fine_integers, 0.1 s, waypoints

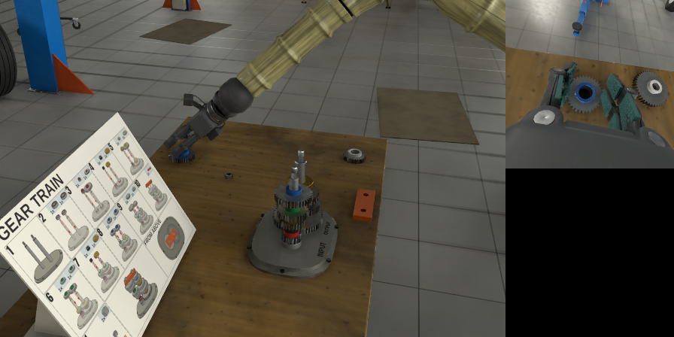R 1029 -465 44, 65 -31 -69, -44 -90 -1, 54. Base. Camera 885 859 688, -3 -88 -48, -100 3 1
102925,-46536,4400,26706,-6349,11448,5446,0,0,0

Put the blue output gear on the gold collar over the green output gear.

102890,-46569,4445,26703,-6347,11451,2346,0,2,0
